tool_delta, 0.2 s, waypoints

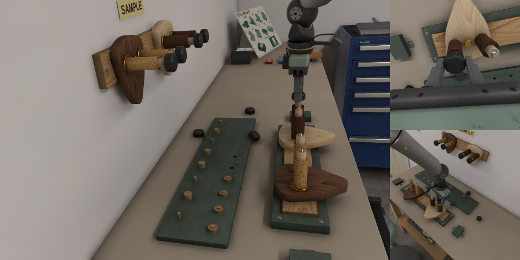R 265 328 883, 0 100 0, -36 0 -93, 37. Base. Camera 482, -4 42 91, 100 9 0

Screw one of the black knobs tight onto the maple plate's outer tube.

R501500501500500502492 B500500500
